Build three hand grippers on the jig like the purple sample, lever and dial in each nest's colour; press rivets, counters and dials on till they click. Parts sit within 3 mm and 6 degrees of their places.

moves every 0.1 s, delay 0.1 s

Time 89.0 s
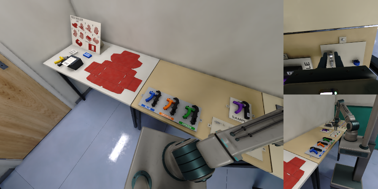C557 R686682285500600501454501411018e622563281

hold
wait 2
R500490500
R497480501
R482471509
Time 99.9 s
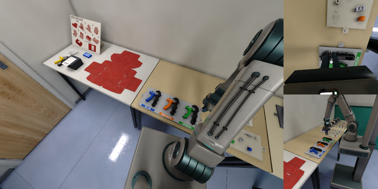C557 R604670330500600500470500405010e574535300

R441500537500490500500
R441500537501490500500
R440500537501491500500
R441500537500491501500
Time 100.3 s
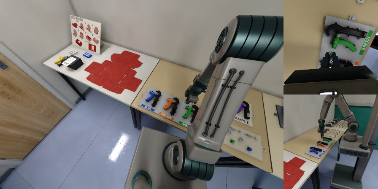C557 R579670346500600500484500401010e559535307

R441500537500490501500
R441500537500490500500
R440500537500491500500
R440501537500491500500
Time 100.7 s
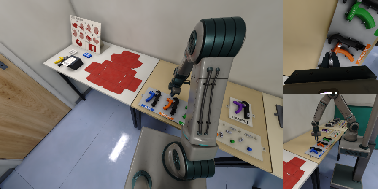C557 R554670361500600500498500400010e544538312

R444502535501491500500e475515513
R450504532501492500500
R466509521500495501500
R483514511500497501500
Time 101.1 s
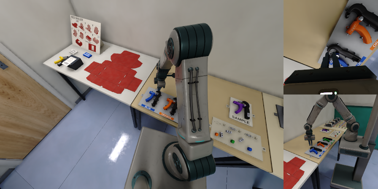C557 R531671375500600500510500400010e532544318

R495511503
hold
hold
hold
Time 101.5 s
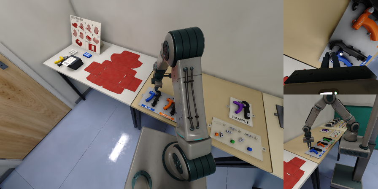C557 R528675377500600500511500401010e530548321

R501506500
R500511499
R500513499
R500511500
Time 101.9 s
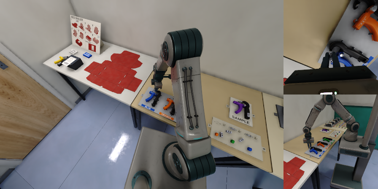C557 R528678376500600500511500401010e530549322

R501509500
R500508500
hold
hold
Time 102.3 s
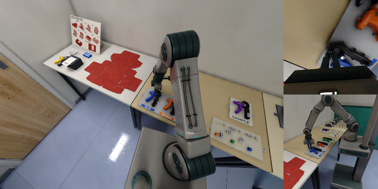C557 R528682376499600500511500401010e530551325

hold
R501500500500500500510
R501500500500500500504
hold
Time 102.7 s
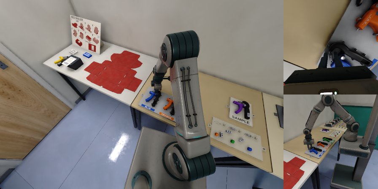C557 R529682376499600500511500401018e530552325

hold
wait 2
R500491500
R502482498500500500518
R515473490500502500500
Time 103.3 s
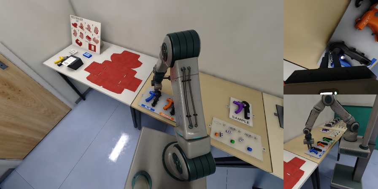C557 R529679376499600500511500401015e530551324

R530471482500504500500
R546480473500506500500
R555492467500507500500
R558499465500508500500
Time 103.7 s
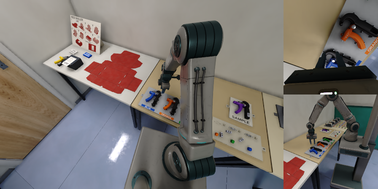C557 R543670368500600500505500400032e536542316

R558500465500508500500
R558500465499508500500
R559500465499508500500
R559500465500508500500
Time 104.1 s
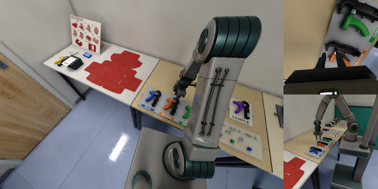C557 R567670353499600500493500400032e550537311

R558500464500508499500
R558500464499507499500
R558500465499507500500
R559500465500508500500
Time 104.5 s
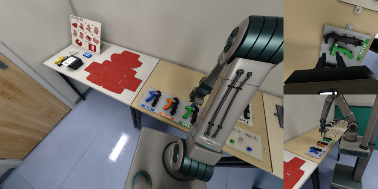C557 R592670338500600500483500402032e564535305

R558500465500508500500
R558500465500508500500
R558500465499507500500
R558500465499507499500
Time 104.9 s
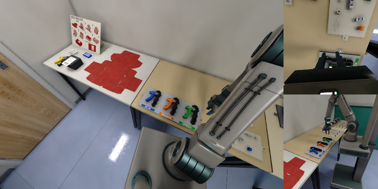C557 R617670324499600501471500404032e578536299

R558500465500508499500
R558500465500508500500
R557501465500508500500e534512484
R553506469500507499500e533515486
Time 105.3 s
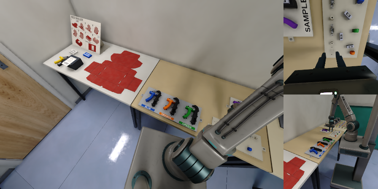C557 R642670309499600500461500408032e592539293

R545512473500506499500
R528518484
R511519494
R501512499
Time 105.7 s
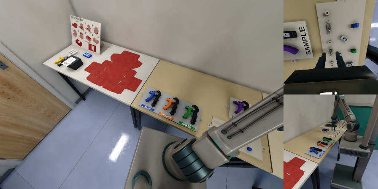C557 R657676300500600501454500411032e604546289

R499504500
hold
hold
hold
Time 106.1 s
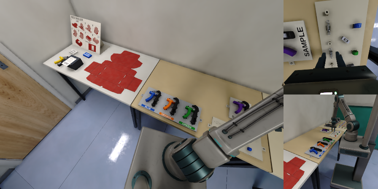C557 R657678300500600501454501411032e606548289

R500505500500500500484
R500511500
R500514500501501500500
R500513500
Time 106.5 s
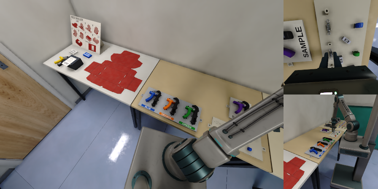C557 R658681300500600501454501411016e607550289

R500509500
R501505500
R500502500
hold
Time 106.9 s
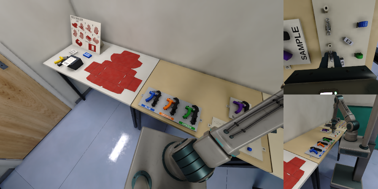C557 R658684300500600501454501411016e610552289

R500500500500499500484
R500500500
R500500499500500500500
hold
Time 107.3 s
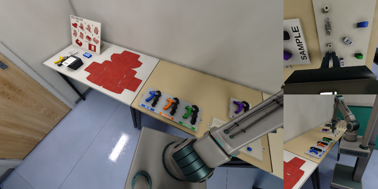C557 R658684300500600502454501411010e610552289

hold
hold
R500491500
R497480502
R486469509500498500500
